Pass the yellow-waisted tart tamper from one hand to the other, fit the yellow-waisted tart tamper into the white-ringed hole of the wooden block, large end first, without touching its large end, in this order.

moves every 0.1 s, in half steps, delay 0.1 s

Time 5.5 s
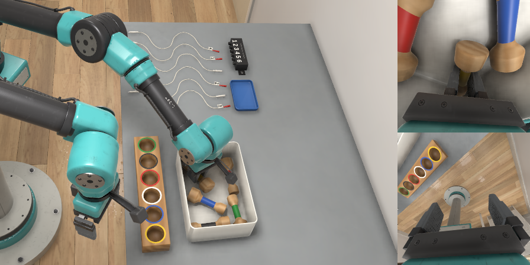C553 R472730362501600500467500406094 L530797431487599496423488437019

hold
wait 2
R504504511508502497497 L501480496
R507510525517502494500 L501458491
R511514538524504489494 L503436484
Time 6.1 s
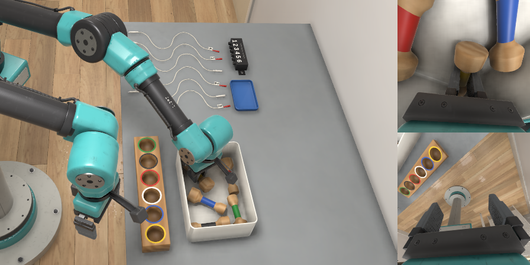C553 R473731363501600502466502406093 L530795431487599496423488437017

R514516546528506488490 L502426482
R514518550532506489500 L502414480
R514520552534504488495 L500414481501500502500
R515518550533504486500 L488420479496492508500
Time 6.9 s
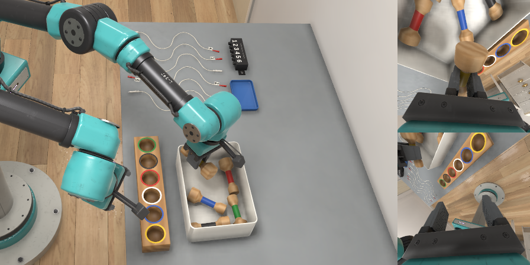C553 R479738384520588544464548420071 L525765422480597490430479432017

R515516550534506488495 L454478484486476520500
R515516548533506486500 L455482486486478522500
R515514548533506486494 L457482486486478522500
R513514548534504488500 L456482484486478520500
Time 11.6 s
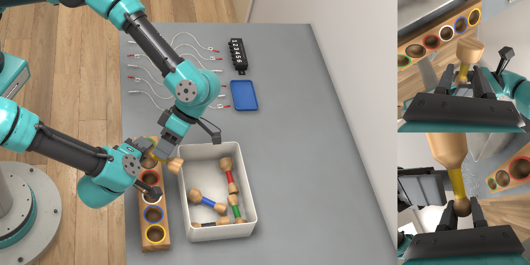C553 R493750420543538582476592470029 L504748417458578453480441422040

R501498497508504510500 L579458542
R504496494512506517500 L578478534
R506496494517510524500 L564490524
R506494492520512527500 L539496514
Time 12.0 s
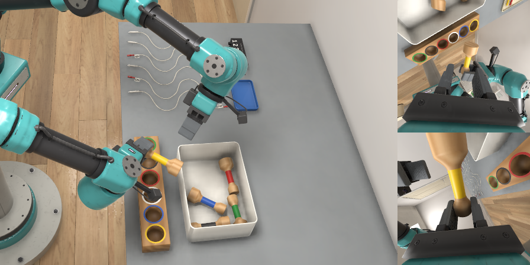C553 R493750420542537583469592475029 L519738426458578453480441421040

R507494491521510529500
R506494492520510527500 L502500499
R506496492520512527500
R507494491520512527500
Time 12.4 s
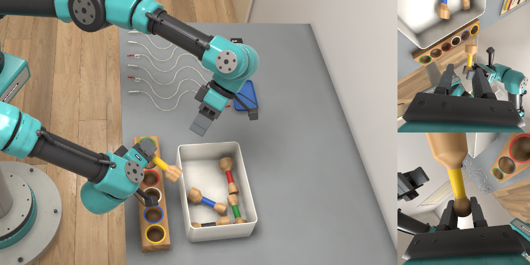C553 R494749418542533585448585492029 L524737428458578453480441422040

R507494491521510529500
R506494492520510527500
R506496492520512527500
R507496491520512527500
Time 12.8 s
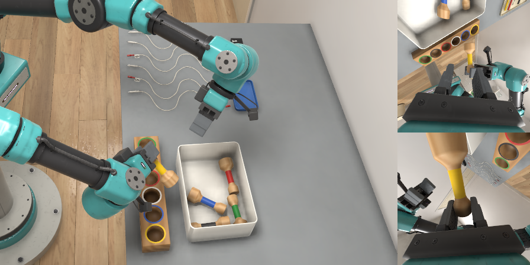C553 R496748416542529586432572510029 L524737428458578453480441422040

R507498491520510527500
R507498491521510529500
R507500491521512529500
R507504491520512527500
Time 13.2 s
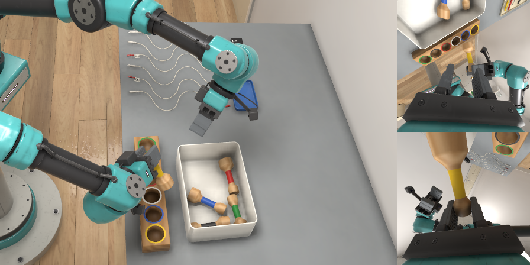C553 R497747414544524586419553526029 L524737428458578453480441422040

R507506491520510527500
R509510490521510529500
R509516490520512527500
R511526490520512527500
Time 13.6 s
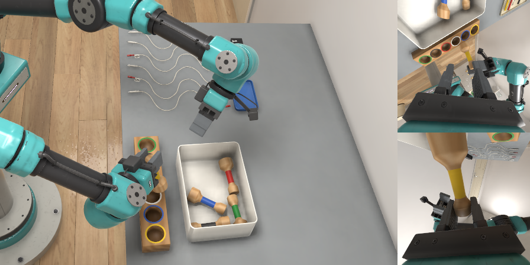C553 R499748412546521586413530539029 L524737428458578453480441422040

R511534488521510529500
R509534490518508526500
R508526493512508517500
R505518496508506510500
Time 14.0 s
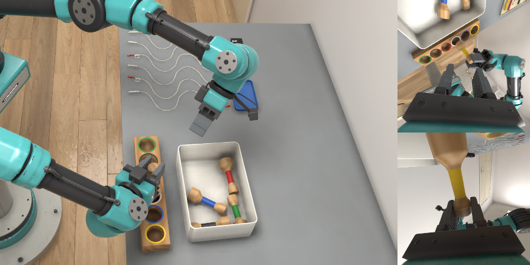C553 R501755410549518585413506549029 L524737428458578453480441422040

R501508497
hold
hold
hold
hold
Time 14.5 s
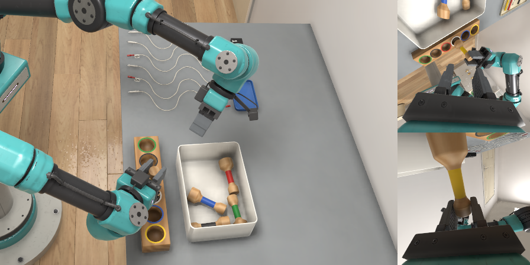C553 R502757410550517585414500551029 L524737428458578453480441422040

hold
R500502500
R499506498
R499510498
R497512499
R497512499
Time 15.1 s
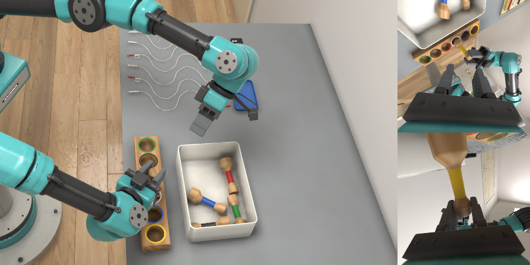C553 R502759409550517585414500551029 L524737428458578453480441422040

R497510499502500499500
R500510500
R500510500
R500512500
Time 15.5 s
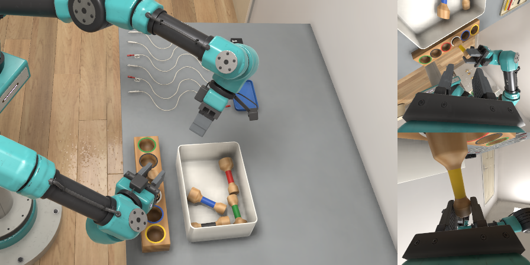C553 R501761409550516585414500551029 L524737428458578453480441422040

R500512500
R500512500
R500512500
R500512500
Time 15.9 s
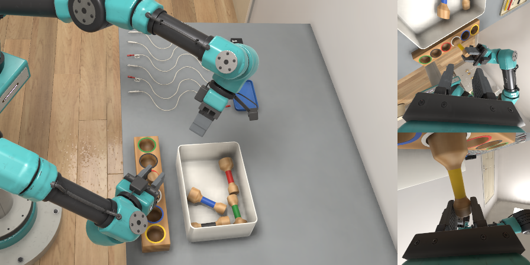C553 R501764409550516585414500551029 L524737428458578453480441422040

R500510500
R500510500
R500512500
R500512500
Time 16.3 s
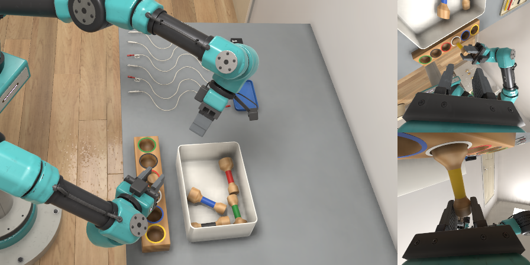C553 R501766409550516585414500551029 L524737428458578453480441422040

R500512500
R500508500
R500504500
hold
hold
R500500500
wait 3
R500500500500500500521
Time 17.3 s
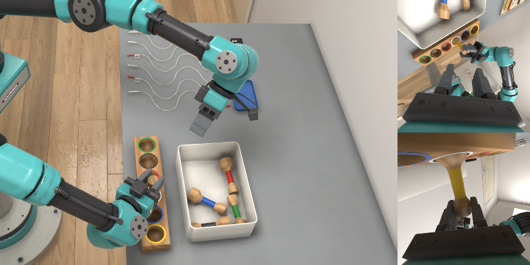C553 R501768409550516585414500551029 L524737428458578453480441422040

hold
hold
hold
hold
